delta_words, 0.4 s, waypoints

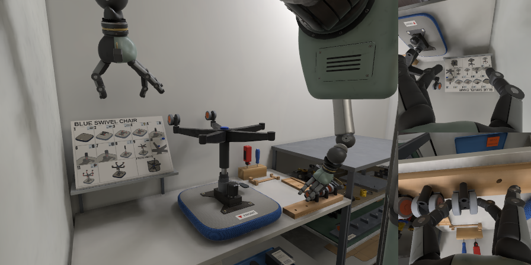R 580 493 1018, -17 93 33, -89 0 -46, 42, tips 0 -31 144, 23 86 142, 0 29 146, -23 87 140. L -211 -13 604, -8 93 36, -97 2 -25, 86, tips 0 52 145, 23 -103 129, 0 -51 147, -23 -103 129. Base. Camera 568, 0 17 99, 100 2 0

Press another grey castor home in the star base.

R up 11 near 1 close 15t500529490i500503498m500458481r500491505 L right 0 close 1t500500500i500500500m500500500r500500500 B500500500
